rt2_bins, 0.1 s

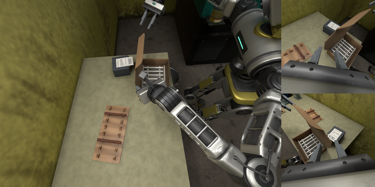R 536 -198 266, 46 63 -63, 86 -48 15, 42. L 519 184 233, 46 -61 -64, -80 -60 0, 42. Base. Camera 462 485 723, 11 -47 -88, -99 -10 -7

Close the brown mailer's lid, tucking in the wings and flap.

0 130 127 119 132 136 124 159 128 128 128 128 128 128 158 128 128 128
